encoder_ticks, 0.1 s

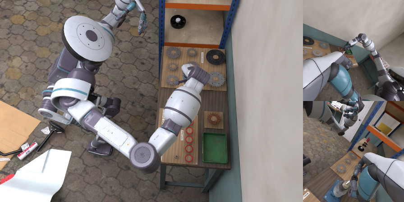R joints 136 36 -85 104 122 -68 -38, 643 35 998, 0 0 -100, -24 97 0, 7, tips 24 38 133, 27 75 135, 9 56 78. L joints 35 55 60 141 141 -87 73, 296 270 1151, -40 -86 -32, -91 35 20, 119, tips 21 14 152, 30 -130 154, 6 -130 154. Torso joints 274. Base. Camera 604 -826 2341, -9 47 -88, 99 14 -2
3593,2461,1082,3232,3436,1271,1620,7,24,38,133,27,75,135,9,56,78,2442,2670,2725,3656,3657,1055,2881,119,21,14,152,30,-130,154,6,-130,154,274,0,0,2048

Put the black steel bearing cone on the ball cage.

3586,2461,1080,3236,3429,1279,1621,0,24,45,130,28,68,132,9,56,78,2441,2669,2725,3656,3656,1055,2881,119,21,13,152,30,-130,154,6,-130,154,274,0,0,2048
